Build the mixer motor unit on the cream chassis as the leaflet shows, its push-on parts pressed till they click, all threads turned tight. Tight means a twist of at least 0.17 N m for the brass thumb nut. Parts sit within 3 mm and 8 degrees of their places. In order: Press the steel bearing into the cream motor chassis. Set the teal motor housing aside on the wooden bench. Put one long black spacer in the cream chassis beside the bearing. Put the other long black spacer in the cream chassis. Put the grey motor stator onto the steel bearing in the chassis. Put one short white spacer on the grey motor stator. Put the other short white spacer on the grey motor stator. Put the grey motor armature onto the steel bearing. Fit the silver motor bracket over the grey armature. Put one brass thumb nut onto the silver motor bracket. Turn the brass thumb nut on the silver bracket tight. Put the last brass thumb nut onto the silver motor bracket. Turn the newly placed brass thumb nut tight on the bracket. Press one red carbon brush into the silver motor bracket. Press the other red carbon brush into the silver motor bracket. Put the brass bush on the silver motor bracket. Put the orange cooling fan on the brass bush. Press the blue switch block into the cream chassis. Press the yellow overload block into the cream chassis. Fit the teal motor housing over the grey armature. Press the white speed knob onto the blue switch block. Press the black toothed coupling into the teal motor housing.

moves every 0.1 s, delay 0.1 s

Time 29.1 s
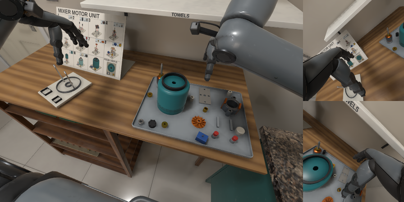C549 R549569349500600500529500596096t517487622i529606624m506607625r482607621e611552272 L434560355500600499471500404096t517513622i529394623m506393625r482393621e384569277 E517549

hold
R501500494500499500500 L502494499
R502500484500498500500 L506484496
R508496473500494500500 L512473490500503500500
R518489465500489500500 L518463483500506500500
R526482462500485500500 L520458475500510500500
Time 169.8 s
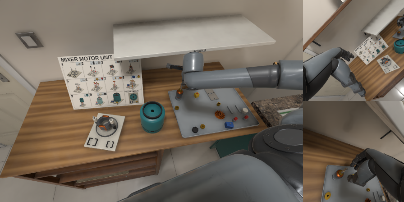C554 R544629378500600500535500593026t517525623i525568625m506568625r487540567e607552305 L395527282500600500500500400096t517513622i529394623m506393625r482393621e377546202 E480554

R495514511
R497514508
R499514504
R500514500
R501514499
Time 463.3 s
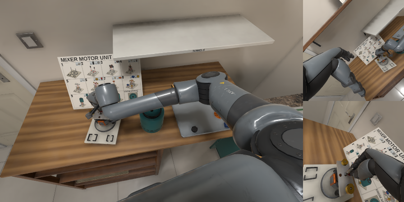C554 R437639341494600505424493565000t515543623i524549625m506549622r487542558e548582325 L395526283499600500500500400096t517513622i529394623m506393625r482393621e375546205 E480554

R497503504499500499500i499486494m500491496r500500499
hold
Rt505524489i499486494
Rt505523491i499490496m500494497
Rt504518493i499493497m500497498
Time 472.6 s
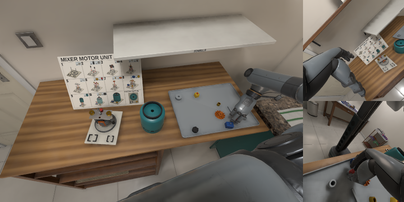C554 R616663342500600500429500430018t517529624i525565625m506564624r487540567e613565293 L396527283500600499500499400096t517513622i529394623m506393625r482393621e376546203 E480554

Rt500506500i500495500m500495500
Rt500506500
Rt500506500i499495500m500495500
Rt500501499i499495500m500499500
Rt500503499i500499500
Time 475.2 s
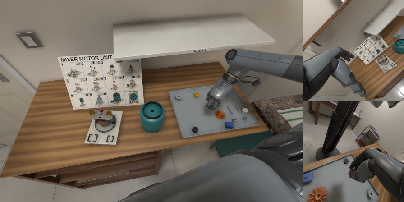C554 R575640346499600499422499438006t517536624i525559625m506559625r486543556e615549292 L396527283500600499500499400096t517513622i529394623m506393625r482393621e376546203 E480554

R448481497500503501500
R449479496500503501500
R450478496
R451477496500502501500
R451475495500503501500
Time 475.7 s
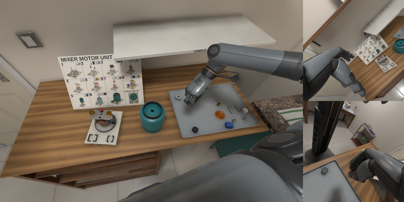C554 R547629344499600499418499442006t516536624i525559624m506559624r486543556e613550295 L396527283500600499500499400096t517513622i529394623m506393625r482393621e376546203 E480554

R451475494499503501500e492505513
R451476494499503501500e489507516
R450478494500503500500e485510519
R449479494500503500500e482512521
R449481494500504501500e482512520
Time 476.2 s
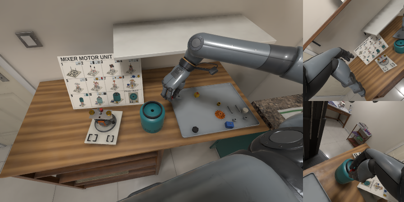C554 R520616341499600499415498447006t516536624i525559624m506559624r486543556e608554303 L396526283500600499500499400096t517513622i529394623m506393625r482393621e376546203 E480554

R448483493500505501500e479512521
R448485493500506501500
R447487493500506501500
R447489493500506501500
R447490493500507501500
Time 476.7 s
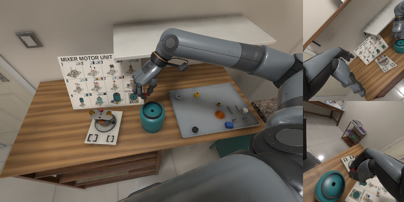C554 R492607337498600498411497455006t516536624i525559624m506559624r486543556e594561316 L396527283500600499500499400096t517513622i529394623m506393625r482393621e376546203 E480554

R446493493500508501500
R445497493501508501500e461506518
R446504494501507501500e458506516
R448511494500507501500
R451521495500507501500
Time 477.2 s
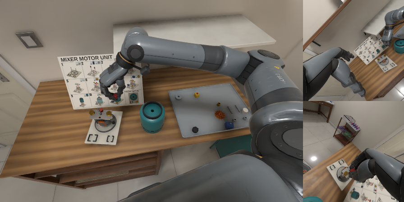C554 R463605333497600499406497467006t516536624i525559624m506559624r486543556e573565326 L396527283500600499500499400096t517513622i529394623m506393625r482393621e376546203 E480554

R456530497501506501500
R465537499
R475540500500502501500
R485534501
R492524501
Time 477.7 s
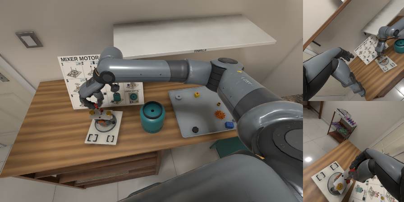C554 R441620331497600498403496475006t516536624i525559624m506559624r486543556e554574327 L396527283500600499500499400096t517513622i529394623m506393625r482393621e377546203 E480554

R498513501
hold
hold
hold
Rt504519493
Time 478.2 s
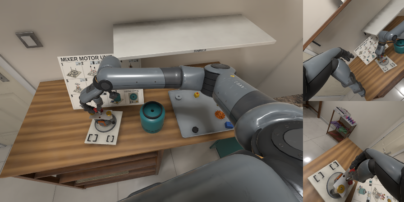C554 R439627331496600499403496475006t516536624i525559624m506559624r486543556e552577326 L396527283500600500500500400096t517513622i529394623m506393625r482393621e376546203 E480554

R500500500
hold
Rt502516494i499492497m500492496
R500502500t502514496i499493498m500493497
R500510500
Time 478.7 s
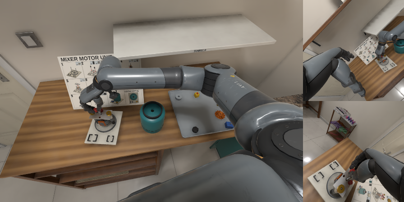C554 R439627331496600499403496475006t517536624i525559624m506559624r486543556e552577326 L396527283500600499500499400096t517513622i529394623m506393625r482393621e377546203 E480554

R499519500
R499523500
R500521500
R500513500
hold
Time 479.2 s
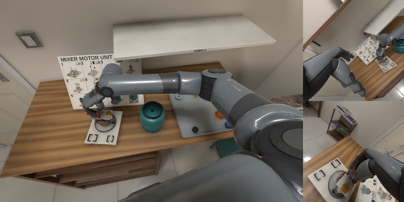C554 R439636331496600498403496475006t517536624i525559625m506559624r486543556e551580324 L396527283500600499500499400096t517513622i529394623m506393625r482393621e377546203 E480554

hold
hold
R501501500
R501503500
R500505500
R500506499e500499500
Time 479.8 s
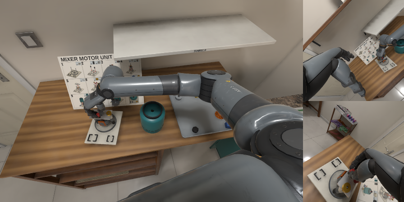C554 R439637331496600499403496475006t517536624i525559625m506559624r486543556e551581324 L396527283500600500500500400096t517513622i529394623m506393625r482393621e377546203 E480554

R500506499
R500505500
R500506500t501514495
R501506500
R501504500
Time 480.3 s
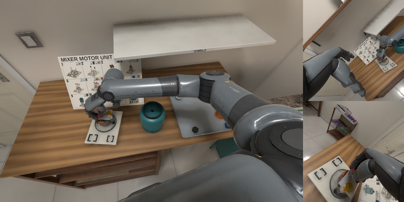C554 R438641331496600499403496475006t517536624i525559625m506559624r486543556e550582324 L396527283500600500500500400096t517513622i529394623m506393625r482393621e376546203 E480554

Rt501515495i499492497
Rt502516494i499491496m500492496
R500502500500500500500t502518493i499490496m500491496
Rt502519493
R501503500t504530486i499485494m500486493r500500501
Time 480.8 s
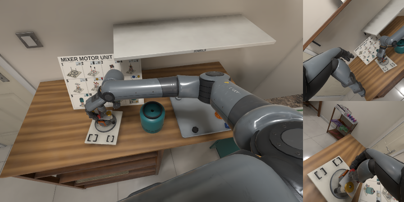C554 R438641331496600499403495475006t517536624i525558624m506558624r486543556e550582323 L396527283500600500500500400096t517513622i529394623m506393625r482393621e376546203 E480554

R501505500t507544474i498477489m500478487
R501507500t508547470i498475488m500476486
R500509500i498475487m500476485
R500511500
R500513501m500475485
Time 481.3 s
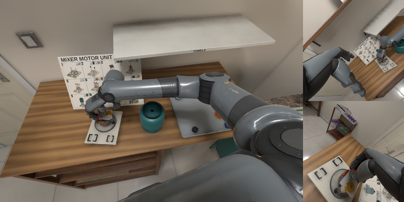C554 R438641332495600499403495475004t516538623i524557624m506559624r486543557e550582324 L395527283500600500500500400096t517513622i529394623m506393625r482393621e376546204 E480554

R500515501t509546469i498476488m500476486
R500517501
R500519501
R500521501
R500523501499500499500
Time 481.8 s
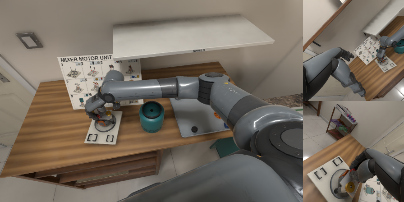C554 R437642332494600500403495475003t515538622i524558624m506560624r486543557e549583324 L395526283499600500500500400096t517513622i529394623m506393625r482393621e375547204 E480554

R497502503500500500500
hold
R496503503499500500500
hold
hold
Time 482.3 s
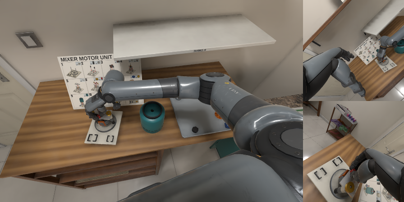C554 R438641331495600499403495475003t513538622i524556624m506560625r486543557e550583323 L395527283500600499500499400096t517513622i529394623m506393625r482393621e376546203 E480554

hold
R497502503
R497500503t509534482i499484492m500481490
Rt503513496i500494498m500493497
Rt500499500i500501500m500501500
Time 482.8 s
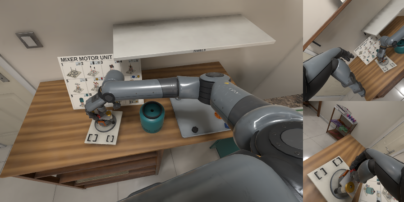C554 R438641331495600499403495475004t512538622i524556624m506560625r486543557e550583323 L395526283499600500500500400096t517513622i529394623m506393625r482393621e376546204 E480554

hold
Rt500500499i500502500m500503500 L499501502
Rt500500499i500503500m500503500
Rt500496499i501507500m500505500r500499501
Rt502495500i501508501m500502500r500499505
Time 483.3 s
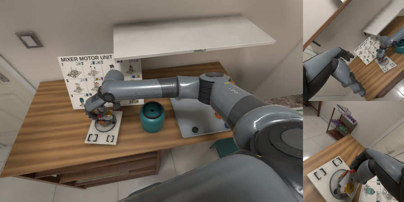C554 R438641331495600499403495475011t513533623i525559624m506563625r486543557e550583323 L396527283500600500500500400096t517513622i529394623m506393625r482393621e376546203 E480554

R500499501t504495501i501508501r500498507
R501495500t505496502i500502501m500499500r500498507
R501490500t503498501i500498500
R500489500t501501500r500500503
R500491500r500500502
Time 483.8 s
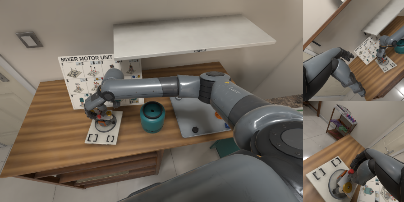C554 R438639332495600499403495475021t517528624i525566625m506564625r487540565e551582323 L396527283500600500500500400096t517513622i529394623m506393625r482393621e377546203 E480554

R500495500
hold
R500499500
Rt500504500i500496500m500495500
hold
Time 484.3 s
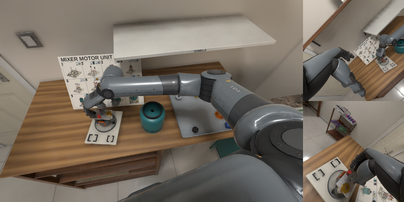C554 R438637332495600499403495475019t517529623i525564624m506564625r487540567e551581324 L396527283500600500500500400096t517513622i529394623m506393625r482393621e377546203 E480554

Ri500496500m500495500 L500500499
Rt499503500i500495500m500494500
Rt499503500i500495500m500495500
Rt500503500i500495500m500494500
Rt500504500i500495500m500495500
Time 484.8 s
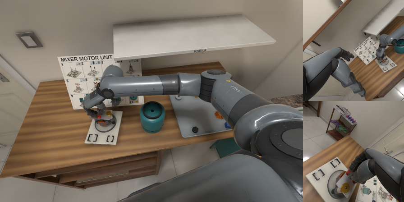C554 R438637332495600499403495475006t517534623i524558625m506556625r487540567e551581324 L396527283500600500500500400096t517513622i529394623m506393625r482393621e376546203 E480554

Rt500504500i500495500
hold
Rt500504500
Rt500504500
R500500500t501500500i500499500m500498499
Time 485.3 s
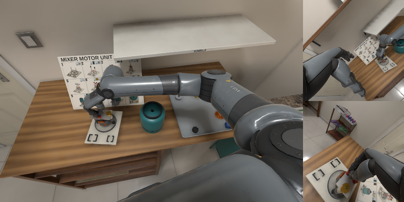C554 R438637332495600499403495475000t517539623i524552625m506552625r487540567e551581324 L396527283500600500500500400096t517513622i529394623m506393625r482393621e376546203 E480554

Rt501506498i500495499m500496498r500500499
Rt502515494i499491496m500492495r500500497
R500500500t503524489i499485494m500487493
R500501500t502515494i499490496m500491496r500500497
R501503501t501506498i500495498m500496499r500500497 L501500501
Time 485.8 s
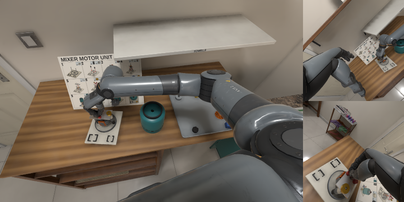C554 R438637332495600499403495475000t516542622i524551625m506549623r487540564e551581324 L396527283500600500500500400096t517513622i529394623m506393625r482393621e377546203 E480554

R501505501t501500500i500498499m500499500r500500497
R501506501m500499500r500500497
R501506500t500501499m500500499r500501498
R501507500t500505498i500496499m500498499 L500500500
R501509500t502515494i499491496m500493496r500501500
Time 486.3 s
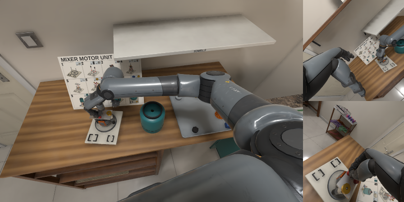C554 R438638332494600499403494475000t517540623i524551625m506549624r487541560e550582324 L396527283500600500500500400096t517513622i529394623m506393625r482393621e376546203 E480554

R501511500t503524490i499486494m500489494r500501499
R501513500i499486494r500501498
R501515500 L498501502
R500517500r500501498
R500519500
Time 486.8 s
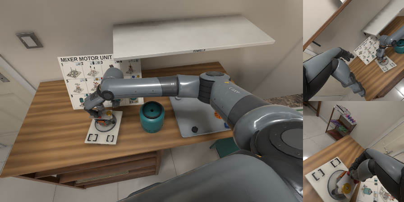C554 R437639332494600500403494475000t516541623i524551625m506548624r487542558e549582324 L396527283499600500500500400096t517513622i529394623m506393625r482393621e376547204 E480554

R500521500
R500524501
R501526501
R497502503500500499500
R497502503499500499500
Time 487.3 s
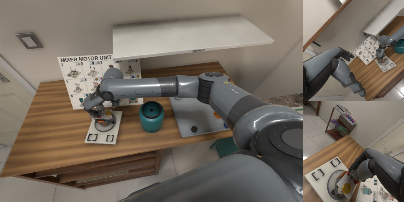C554 R436639333493600501403493475000t516541623i524551625m506548624r486543557e548583325 L395527283499600500500500400096t517513622i529394623m506393625r482393621e375547205 E480554

R496503503
Rr500500499
L500500500
hold
R498501503t504524489
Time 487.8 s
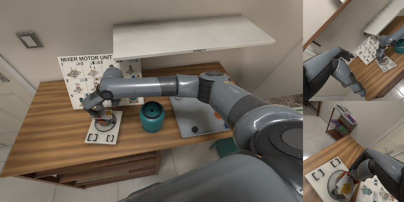C554 R437638333494600500403494475000t516540623i524550625m506547623r486543556e549582324 L396526283499600500500500400096t517513622i529394623m506393625r482393621e376546204 E480554

R499496502 L498501503
R499494502
Rm500490494
Ri499486494
hold
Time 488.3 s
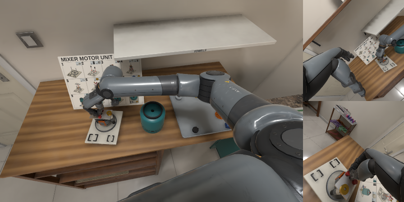C554 R437637332494600500403494475000t516542622i524550625m506547623r486543556e550581324 L396527283500600499500499400096t517513622i529394623m506393625r482393621e377546203 E480554

hold
hold
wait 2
Rt503517493i499489496m500492496r500501499
Rt501509496i499494497m500497498r500501498
Rt500501499i500498499m500501500r500501498
